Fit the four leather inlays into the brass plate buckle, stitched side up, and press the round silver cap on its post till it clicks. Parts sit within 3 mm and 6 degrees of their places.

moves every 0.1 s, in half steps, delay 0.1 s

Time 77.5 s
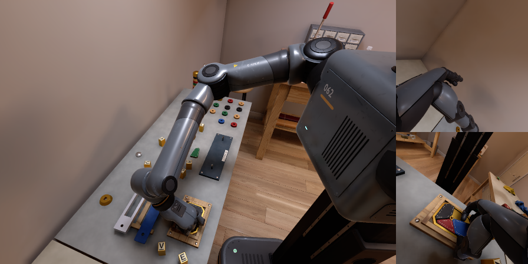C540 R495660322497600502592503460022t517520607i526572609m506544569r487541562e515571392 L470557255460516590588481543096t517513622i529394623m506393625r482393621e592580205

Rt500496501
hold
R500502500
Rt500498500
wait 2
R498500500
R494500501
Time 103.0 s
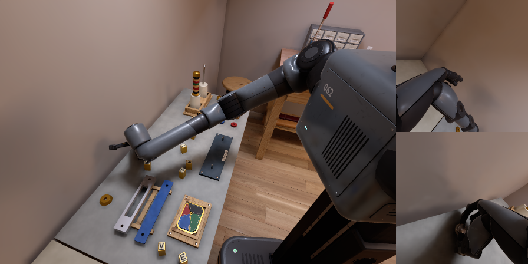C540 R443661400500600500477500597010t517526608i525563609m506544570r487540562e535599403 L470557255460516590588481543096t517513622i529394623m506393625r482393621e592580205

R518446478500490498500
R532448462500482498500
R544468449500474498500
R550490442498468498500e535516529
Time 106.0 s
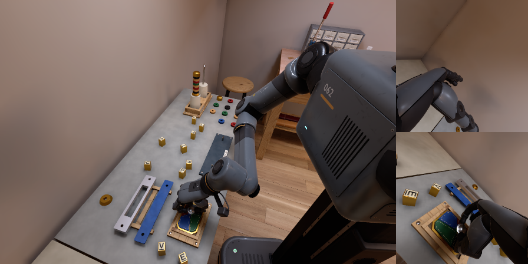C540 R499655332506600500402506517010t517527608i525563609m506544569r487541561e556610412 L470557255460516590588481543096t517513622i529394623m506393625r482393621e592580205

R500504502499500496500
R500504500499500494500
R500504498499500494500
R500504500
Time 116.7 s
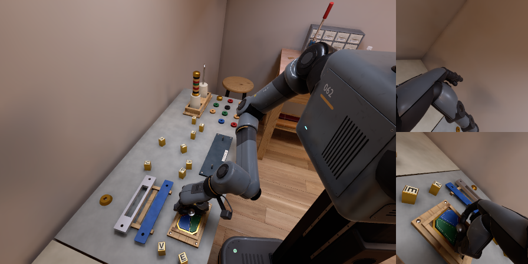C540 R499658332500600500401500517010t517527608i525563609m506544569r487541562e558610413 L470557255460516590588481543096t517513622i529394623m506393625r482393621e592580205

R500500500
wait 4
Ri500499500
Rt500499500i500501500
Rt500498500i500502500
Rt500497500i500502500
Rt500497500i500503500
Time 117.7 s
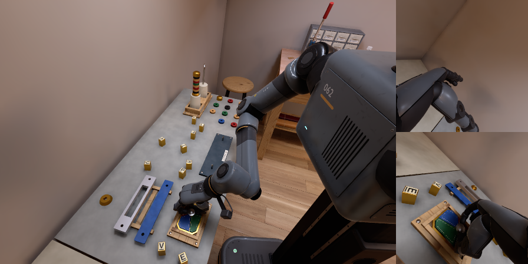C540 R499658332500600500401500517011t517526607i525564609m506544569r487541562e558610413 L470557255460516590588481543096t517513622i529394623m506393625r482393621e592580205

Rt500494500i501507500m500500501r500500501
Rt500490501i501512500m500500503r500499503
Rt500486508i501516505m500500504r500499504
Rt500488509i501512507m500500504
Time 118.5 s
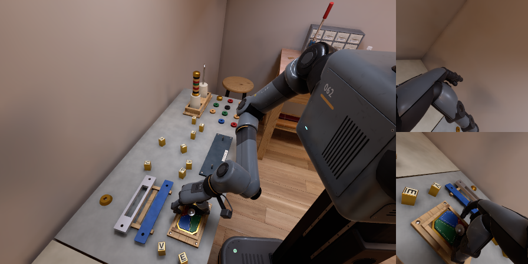C540 R499657332500600500401500517036t517511615i527584616m506544574r487541566e557610413 L470557255460516590588481543096t517513622i529394623m506393625r482393621e592580205

R502502502
R502500502t500495501
R502494502
R502482502
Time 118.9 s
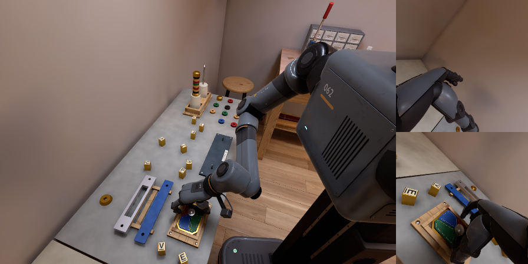C540 R499657332500600500401500517040t517507616i527584617m506544575r487540566e557610413 L470557255460516590588481543096t517513622i529394623m506393625r482393621e592580205

R500470500t500501500
R502456502499500504500t500502499e492490508
R505444503496498509500
R509448504492498518500
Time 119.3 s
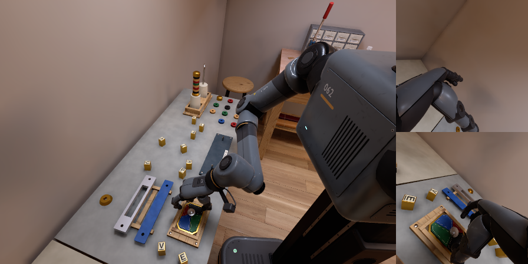C540 R500649333497600499401498516040t517508616i527584617m506544575r487540566e557609414 L470557255460516590588481543096t517513622i529394623m506393625r482393621e592580205

R513456505487500525500
R516464507486498528500
R516472507488496527500
R514476507488496527500
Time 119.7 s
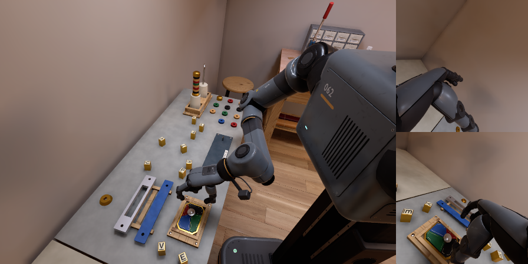C540 R502639334479597490403481516039t517508615i527584617m506544575r487540566e561607420 L470557255460516590589481543096t517513622i529394623m506393625r482393621e592580205

R514476507488496527500e522484534
R514478507488496527500
R513476505488494529500
R513478505490494527500
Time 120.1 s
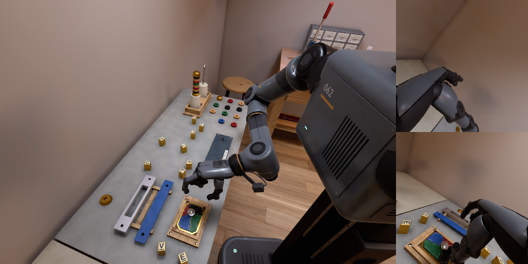C540 R504634335459589480409462515039t517508615i527584617m506544575r487540566e566604428 L470557255460516590589481543096t517513622i529394623m506393625r482393621e592580205

R512480506491494523500
R508484506492494518500
R507490505493494514500
R505494503496496509500
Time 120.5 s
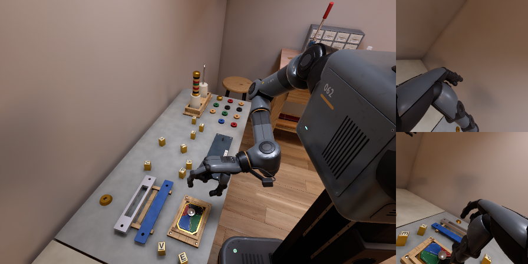C540 R506629336447580473416448514039t517508615i527584617m506544575r487540566e571601433 L470557255460516590589481543096t517513622i529394623m506393625r482393621e592580205

R502496500499498504500
R500498500498500502500
hold
hold
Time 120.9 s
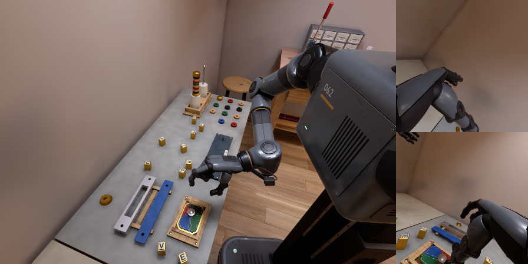C540 R507628336444577471417446514039t517508615i527584617m506544575r487540566e572600434 L470557255460516590588481543096t517513622i529394623m506393625r482393621e592580205

hold
hold
hold
hold
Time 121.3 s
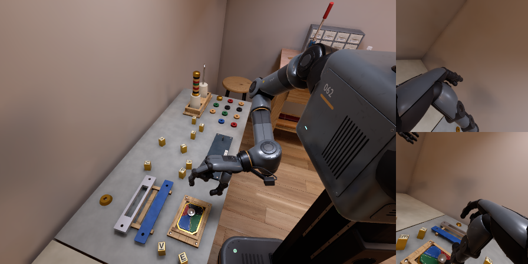C540 R507628336444577470417446514039t517508615i527584617m506544575r487540566e572600434 L470557255460516590588481543096t517513622i529394623m506393625r482393621e592580205

hold
hold
hold
hold
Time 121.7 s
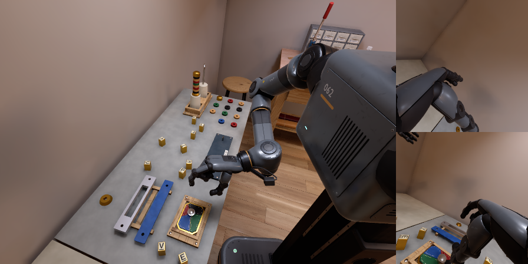C540 R507628336444577470417446514039t517508615i527584617m506544575r487540566e572600434 L470557255460516590588481543096t517513622i529394623m506393625r482393621e592580205

done
